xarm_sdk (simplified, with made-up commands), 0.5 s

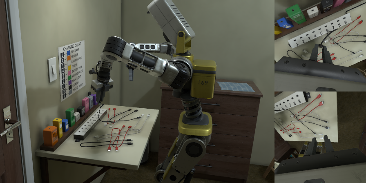R 379 -311 210, -10 34 -93, 0 -94 -34, 26. L 470 46 176, 23 -18 -96, -59 -81 2, 15. Base. Camera -22 1434 672, 19 -94 -29, -98 -21 3
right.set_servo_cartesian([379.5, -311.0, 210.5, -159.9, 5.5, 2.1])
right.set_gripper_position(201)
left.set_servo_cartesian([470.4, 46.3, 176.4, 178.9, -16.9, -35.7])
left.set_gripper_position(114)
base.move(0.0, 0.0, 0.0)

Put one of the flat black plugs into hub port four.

right.set_servo_cartesian([379.6, -310.8, 210.3, -159.8, 5.5, 2.1])
left.set_servo_cartesian([536.2, 46.5, 101.4, 179.7, -15.1, -3.9])
left.set_gripper_position(1)
base.move(-0.1, 0.0, 0.0)
